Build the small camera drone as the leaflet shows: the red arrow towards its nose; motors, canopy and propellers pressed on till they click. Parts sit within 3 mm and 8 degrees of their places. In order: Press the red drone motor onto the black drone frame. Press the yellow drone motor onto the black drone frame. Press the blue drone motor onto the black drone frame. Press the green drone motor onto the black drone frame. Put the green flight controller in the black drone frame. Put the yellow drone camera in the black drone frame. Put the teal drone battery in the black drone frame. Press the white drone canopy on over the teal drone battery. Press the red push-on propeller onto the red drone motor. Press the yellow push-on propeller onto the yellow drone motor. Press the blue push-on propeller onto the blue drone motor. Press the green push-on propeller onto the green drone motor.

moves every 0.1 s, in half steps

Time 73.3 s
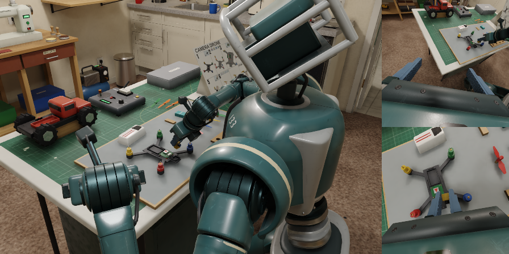C529 R491650488457581540567500574018e554614531 L460604376474559576595500532110e495633296

R493518452500482500500e466482493
R495516468499486499500e484492499
R498508485499492499500
R498502496500496500500
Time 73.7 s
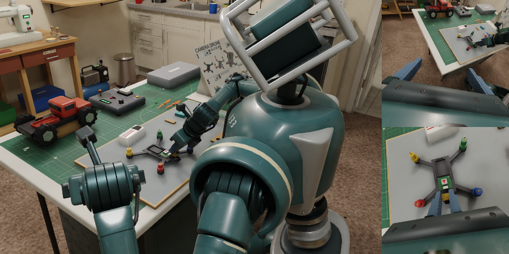C529 R490653482454581535560500580018e549612530 L460604376474559576595500532110e496633296

hold
hold
R501506501
R501510501
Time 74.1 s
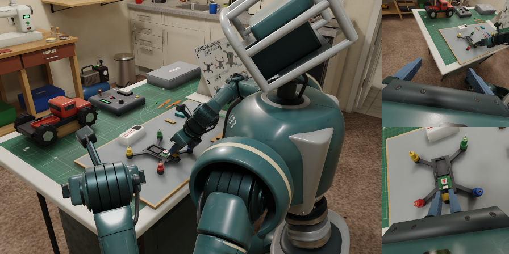C529 R491654482453581535560500580018e550612530 L460604376474559576595500532110e496633296

R501514501
R500514500
R500516500
R500516500
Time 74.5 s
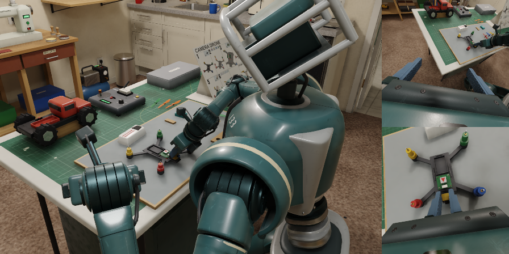C529 R491657482453581535560500580018e550614530 L460604376474559576595500532110e496633296

hold
hold
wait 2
R500500500500500500513
hold
